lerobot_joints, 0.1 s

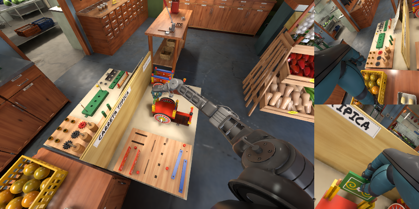R joints 20 42 -9 65 77 -49 -47, 613 -476 1086, 17 10 -98, 91 38 19, 1, tips 15 38 124, 24 53 126, 6 54 125, -10 43 56. L joints 37 78 6 113 98 -96 2, 420 401 1542, 0 0 -100, -88 47 0, 96, tips 15 12 123, 21 -106 124, 4 -106 125, -13 -107 122. Torso joints 731. Base. Head -48 55. Camera 209 -54 1805, 39 -43 -81, -74 -67 0
{"right_j1.pos": 20.0, "right_j2.pos": 42.3, "right_j3.pos": -8.7, "right_j4.pos": 64.8, "right_j5.pos": 77.3, "right_j6.pos": -48.5, "right_j7.pos": -47.5, "right_grip.pos": 1, "right_thumb_x.pos": 15.0, "right_thumb_y.pos": 37.6, "right_thumb_z.pos": 124.4, "right_index_x.pos": 24.0, "right_index_y.pos": 52.6, "right_index_z.pos": 125.8, "right_middle_x.pos": 5.8, "right_middle_y.pos": 54.2, "right_middle_z.pos": 124.7, "right_ring_x.pos": -10.0, "right_ring_y.pos": 43.0, "right_ring_z.pos": 56.2, "left_j1.pos": 36.5, "left_j2.pos": 78.2, "left_j3.pos": 6.1, "left_j4.pos": 113.4, "left_j5.pos": 98.2, "left_j6.pos": -96.2, "left_j7.pos": 1.7, "left_grip.pos": 100, "left_thumb_x.pos": 15.1, "left_thumb_y.pos": 12.0, "left_thumb_z.pos": 123.1, "left_index_x.pos": 21.1, "left_index_y.pos": -105.7, "left_index_z.pos": 124.2, "left_middle_x.pos": 4.0, "left_middle_y.pos": -106.2, "left_middle_z.pos": 125.3, "left_ring_x.pos": -12.5, "left_ring_y.pos": -106.9, "left_ring_z.pos": 121.5, "t1.pos": 731.1, "forward.pos": 0.0, "left.pos": 0.0, "turn_left.pos": 0.0, "pan.pos": -47.6, "tilt.pos": 54.6}

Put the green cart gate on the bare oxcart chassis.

{"right_j1.pos": 20.9, "right_j2.pos": 40.8, "right_j3.pos": -9.2, "right_j4.pos": 61.6, "right_j5.pos": 77.4, "right_j6.pos": -47.8, "right_j7.pos": -50.1, "right_grip.pos": 0, "right_thumb_x.pos": 18.9, "right_thumb_y.pos": 61.2, "right_thumb_z.pos": 114.6, "right_index_x.pos": 20.9, "right_index_y.pos": 41.0, "right_index_z.pos": 121.1, "right_middle_x.pos": 5.4, "right_middle_y.pos": 47.0, "right_middle_z.pos": 121.3, "right_ring_x.pos": -9.9, "right_ring_y.pos": 42.2, "right_ring_z.pos": 56.7, "left_j1.pos": 36.5, "left_j2.pos": 78.2, "left_j3.pos": 6.1, "left_j4.pos": 113.4, "left_j5.pos": 98.2, "left_j6.pos": -96.2, "left_j7.pos": 1.7, "left_grip.pos": 100, "left_thumb_x.pos": 15.0, "left_thumb_y.pos": 12.0, "left_thumb_z.pos": 123.1, "left_index_x.pos": 21.1, "left_index_y.pos": -105.7, "left_index_z.pos": 124.2, "left_middle_x.pos": 4.0, "left_middle_y.pos": -106.2, "left_middle_z.pos": 125.3, "left_ring_x.pos": -12.6, "left_ring_y.pos": -106.9, "left_ring_z.pos": 121.5, "t1.pos": 731.1, "forward.pos": 0.1, "left.pos": 0.0, "turn_left.pos": 0.0, "pan.pos": -47.5, "tilt.pos": 54.6}
